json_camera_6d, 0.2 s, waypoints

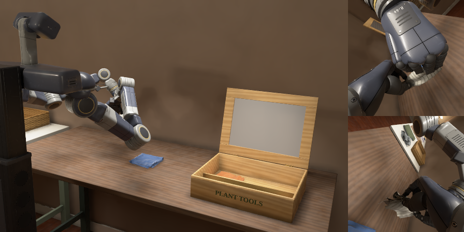R -308 12 1888, 14 83 54, -89 -13 44, 0, tips 11 39 124, 18 55 126, 7 45 63, -10 43 56, -22 42 51. L -270 -8 1959, 6 92 39, -89 -13 44, 0, tips 16 -40 124, 16 -57 126, 7 -45 63, -10 -43 56, -22 -42 51. Base. Camera 1538, 2 -97 -25
{"right": {"position": [-0.308, 0.012, 1.888], "rotation": [-0.430, 0.546, -0.719, -0.891, -0.129, 0.435], "gripper": 0.000, "thumb": [0.011, 0.039, 0.124], "index": [0.018, 0.055, 0.126], "middle": [0.007, 0.045, 0.063], "ring": [-0.010, 0.043, 0.056], "little": [-0.022, 0.042, 0.051]}, "left": {"position": [-0.270, -0.008, 1.959], "rotation": [-0.456, 0.376, -0.807, -0.888, -0.132, 0.441], "gripper": 0.000, "thumb": [0.016, -0.040, 0.124], "index": [0.016, -0.057, 0.126], "middle": [0.007, -0.045, 0.063], "ring": [-0.010, -0.043, 0.056], "little": [-0.022, -0.042, 0.051]}, "base": [0.000, 0.000, 0.000]}

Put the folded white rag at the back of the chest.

{"right": {"position": [-0.307, 0.012, 1.887], "rotation": [-0.430, 0.546, -0.719, -0.891, -0.130, 0.434], "gripper": 0.001, "thumb": [0.017, 0.058, 0.117], "index": [0.020, 0.037, 0.118], "middle": [0.007, 0.045, 0.063], "ring": [-0.010, 0.042, 0.056], "little": [-0.022, 0.042, 0.051]}, "left": {"position": [-0.270, -0.008, 1.959], "rotation": [-0.455, 0.384, -0.803, -0.888, -0.132, 0.440], "gripper": 0.000, "thumb": [0.017, -0.057, 0.118], "index": [0.019, -0.040, 0.119], "middle": [0.007, -0.045, 0.063], "ring": [-0.011, -0.043, 0.055], "little": [-0.022, -0.042, 0.051]}, "base": [-0.007, -0.112, 0.000]}
